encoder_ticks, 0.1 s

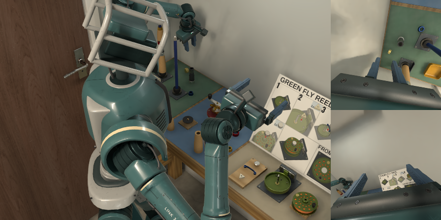R joints 51 48 -3 137 -106 67 31, 410 -154 555, 72 69 -7, 68 -72 -14, 110. L joints 38 105 -63 88 -91 59 -64, 298 686 179, 9 25 -96, -79 -57 -23, 32. Torso joints 461. Base. Camera 118 -1100 1336, 2 76 -65, 100 -7 -4
2628,2598,2016,3610,847,2814,2405,110,2481,3246,1334,3047,1016,2714,1322,32,461,0,0,2048

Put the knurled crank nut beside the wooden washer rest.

2628,2598,2015,3610,847,2814,2405,110,2480,3245,1332,3046,1015,2711,1323,32,461,0,0,2048
